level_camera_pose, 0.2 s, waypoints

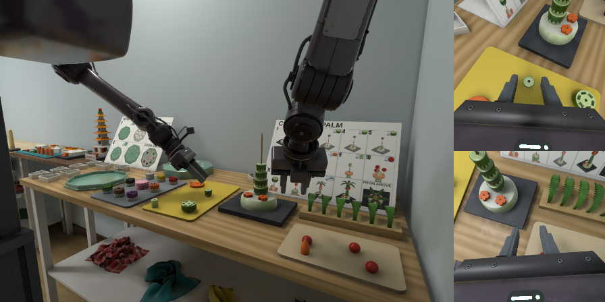R 160 193 561, 9 82 57, 99 0 -17, 36. L -83 238 811, 70 70 -9, -13 0 -99, 41. Base. Camera 1095, 0 18 98, 100 0 0
R540548390509582557599500483036 L479559453570570491487500401041 B500500500

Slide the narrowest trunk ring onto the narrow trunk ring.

L481561452
